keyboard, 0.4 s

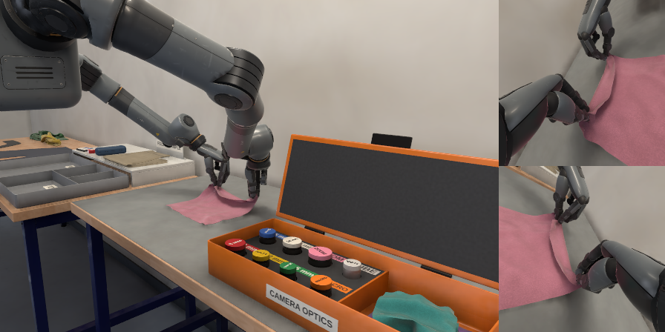R 11 340 1167, 0 100 7, 4 -7 100, 0, tips 18 45 121, 24 55 124, 6 53 123, -14 43 56. L -104 337 1299, 8 100 0, -99 8 6, 0, tips 16 -36 125, 24 -49 124, 6 -48 125, -14 -42 56. Camera 397, 0 21 98, 100 0 0

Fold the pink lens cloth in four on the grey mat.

R> a17 r14 s14 k1 L> a14 r16 s11 e3 j1
